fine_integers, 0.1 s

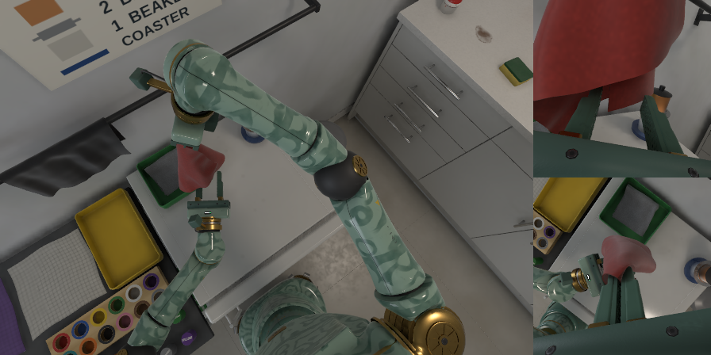R 606 -88 1280, 22 26 -94, 76 -65 0, 2. L 600 -86 1038, 83 -54 9, -55 -84 0, 43. Base. Camera 307 -72 1795, 25 -18 -95, -58 -82 0
60592,-8784,127999,-26881,-12364,-4669,176,59978,-8572,103815,18024,-5351,19621,4296,0,0,0

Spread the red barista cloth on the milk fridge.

60581,-8786,128006,-26870,-12381,-4669,40,60069,-8616,103803,18022,-5350,19622,3996,0,14,0
